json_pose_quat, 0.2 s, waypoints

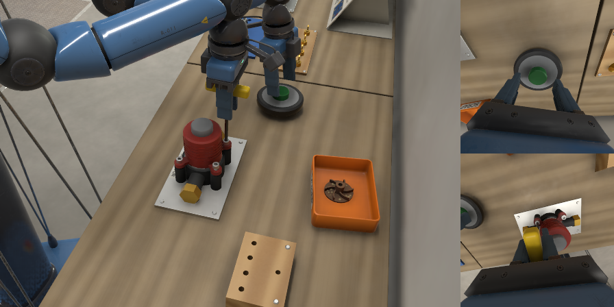R 443 182 153, 0 0 -100, 5 -100 0, 22. L 489 412 72, 15 -3 -99, 22 98 0, 66. Base. Camera 692 -474 711, -25 67 -70, 93 36 2
{"right": {"position": [0.443, 0.182, 0.153], "rotation": [0.001, 1.000, 0.027, 0.000], "gripper": 0.022}, "left": {"position": [0.489, 0.412, 0.072], "rotation": [0.079, 0.109, 0.991, -0.008], "gripper": 0.066}, "base": [0.000, 0.000, 0.000]}

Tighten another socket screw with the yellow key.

{"right": {"position": [0.443, 0.182, 0.149], "rotation": [0.001, 1.000, 0.025, 0.000], "gripper": 0.000}, "left": {"rotation": [0.078, 0.108, 0.991, -0.009]}}
